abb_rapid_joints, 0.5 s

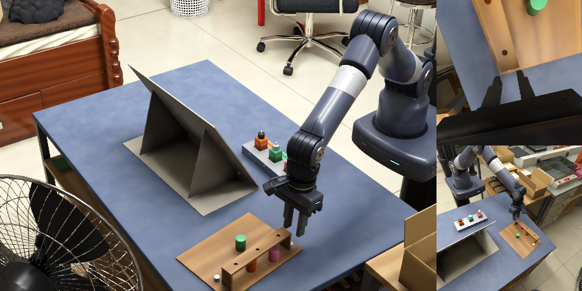R joints -15 55 61 -1 59 11, 630 148 64, 8 1 -100, 7 -100 0, 31. Torso joints 432. Base. Camera 1508 997 1150, -50 -65 -57, -79 61 -1
MoveAbsJ [-14.8,54.8,61.2,-1.0,59.2,11.4], vmax, fine, tool0;
g_MoveTo 30.8;
Set_torso [432.2];
Set_base [0.0,0.0,0.0];

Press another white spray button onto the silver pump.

MoveAbsJ [-14.8,59.3,61.0,-1.1,54.9,11.5], vmax, fine, tool0;
Set_base [0.0,-0.1,0.0];
